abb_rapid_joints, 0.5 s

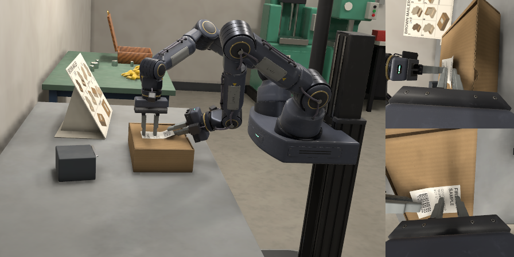R joints -16 73 26 55 -46 71 -45, 570 68 892, 0 0 -100, 100 6 0, 28. L joints 8 58 12 131 -10 -67 -113, 491 67 898, 85 -36 -39, -42 -2 -91, 10. Torso joints 547. Base. Camera 661 1673 1392, -14 -95 -28, -99 13 8
T_ROB_R: MoveAbsJ [-15.5,73.4,26.3,55.5,-46.2,71.2,-44.9], vmax, fine, tool0;
T_ROB_R: g_MoveTo 28.1;
T_ROB_L: MoveAbsJ [8.4,57.8,11.5,131.2,-9.7,-67.1,-113.1], vmax, fine, tool0;
T_ROB_L: g_MoveTo 10.1;
Set_torso [546.5];
Set_base [0.0,0.0,0.0];

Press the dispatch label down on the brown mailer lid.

T_ROB_R: MoveAbsJ [-15.4,73.8,26.3,55.3,-46.1,71.1,-45.1], vmax, fine, tool0;
T_ROB_R: g_MoveTo 28.3;
T_ROB_L: MoveAbsJ [8.8,58.2,12.4,134.1,-9.1,-70.1,-114.5], vmax, fine, tool0;
